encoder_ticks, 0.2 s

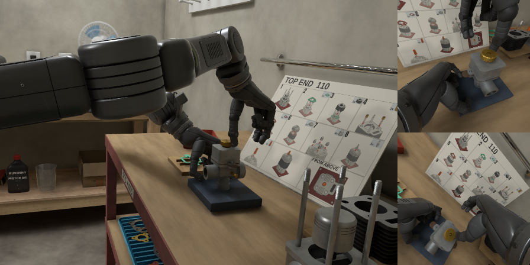R joints 112 9 -89 65 -101 66 -145, 651 45 137, 0 0 -100, 91 42 0, 62, tips 11 7 124, 24 84 125, 6 84 125, -10 41 65, -21 39 60. L joints 93 45 -88 106 50 -49 97, 594 83 30, 11 -57 -81, -98 -18 0, 40, tips 14 -9 115, 15 -84 117, 6 -44 74, -10 -40 67, -21 -39 59. Torso joints 173. Base. Camera 391 -718 329, 19 96 -22, 98 -18 6
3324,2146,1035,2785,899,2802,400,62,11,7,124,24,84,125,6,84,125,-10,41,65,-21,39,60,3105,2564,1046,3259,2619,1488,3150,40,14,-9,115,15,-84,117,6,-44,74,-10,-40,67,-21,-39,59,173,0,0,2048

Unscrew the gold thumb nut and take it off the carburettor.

3326,2122,1035,2768,897,2801,407,57,16,14,125,24,85,125,6,84,125,-10,41,66,-21,39,60,3098,2563,1041,3259,2610,1490,3153,42,8,-7,116,14,-85,117,6,-44,74,-10,-40,66,-21,-39,59,172,0,0,2048
